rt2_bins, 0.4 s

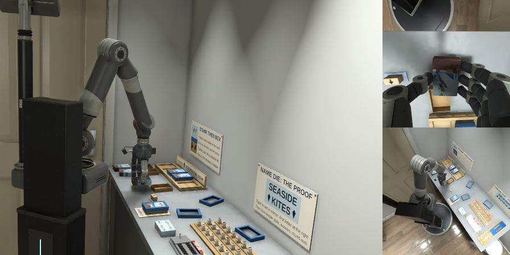R 390 -135 68, 3 1 -100, 79 61 3, 53, tips 0 -39 176, 30 37 178, 0 37 178, -30 37 178. Base. Camera -1189 -888 658, 94 30 -18, 32 -94 7

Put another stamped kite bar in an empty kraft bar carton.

0 209 149 142 128 129 134 191 128 128 128 128 128 128 128 128 128 128 128 128 128 128 128
